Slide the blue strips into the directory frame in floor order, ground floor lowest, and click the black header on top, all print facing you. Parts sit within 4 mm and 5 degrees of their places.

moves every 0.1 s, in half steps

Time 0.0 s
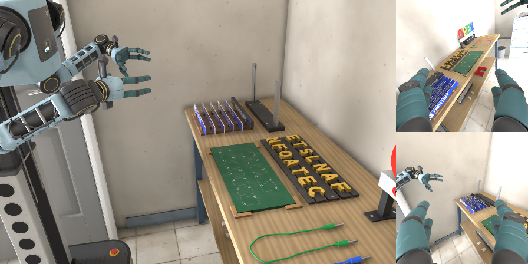C526 R440571482532517593595501468112t519434631i519566631m481566631r481434631e351586417 L426585590576529441435531431112t519566631i519434631m481434631r481566631e333592571

Rt500501500i500499500m500499500r500501500
R498500499t500512500i500488500m500488500r500512500 L499506494500500503500
L500518486503502507500
Rt500511500i500489500m500489500r500511500 L502540470505504511500
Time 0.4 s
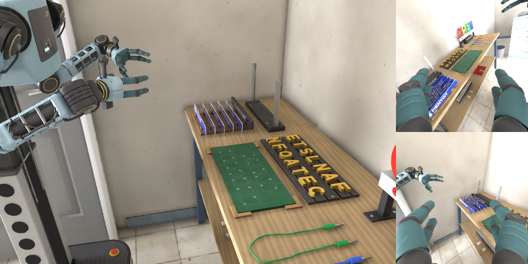C526 R440571482532517593595501468094t519445631i519556632m481556632r481444632e351586417 L426587589574531441433530432112t519566631i519434631m481434631r481566631e333592571

Rt500511499i500490499m500490499r500510499 L507564453507506517500
Rt500511500i500490500m500490500r500510500 L505580437511508523500
Rt500511500i500489500m500489500r500511500 L501588430513508527500
Rt500512500i500489500m500489500r500511500 L495588425516510526500
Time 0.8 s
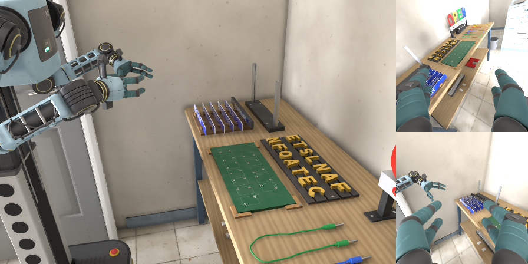C526 R440571482532517593595501468070t519458631i519544631m481544631r481456631e351586417 L427602578567545440427524437112t519566631i519434631m481434631r481566631e330591567

Rt500512500i500489500m500489500r500511500 L490586421516512526500
Rt500512500i500489500m500489500r500511500 L485582418515514523500
Rt500512500i500488500m500488500r500512500 L480578414517514522500
Rt500512500i500488500m500488500r500512500 L473574414516514519500e480490469
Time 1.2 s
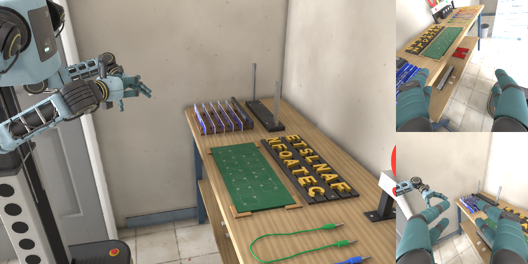C526 R440571482532517593595501468042t519473631i519531632m481531632r481469632e351586417 L424618562554559440419519445112t519566631i519434631m481434631r481566631e326589563

Rt500513500i500488500m500488500r500512500 L470568415517516517500
Rt500506500i500487500m500487500r500513500 L472554426515514513500
Rt500505500i500494500m500494500r500506500 L478540445510510510500
Ri500494500m500494500r500506500 L488522469505506506500
